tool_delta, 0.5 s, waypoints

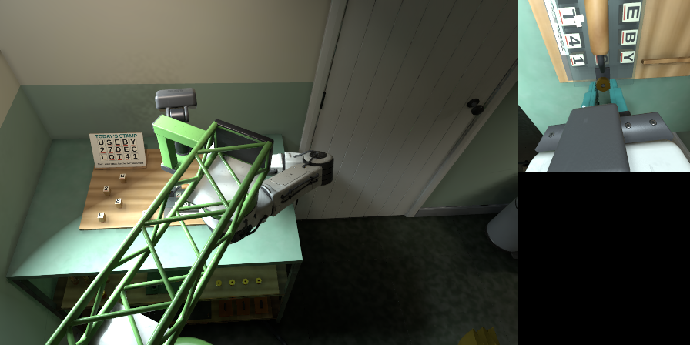R -84 1183 825, 0 100 0, -21 0 98, 24. Base. Camera 1266, 4 79 61, 100 -6 0

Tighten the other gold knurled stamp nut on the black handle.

R500498500500500526476 B500500500
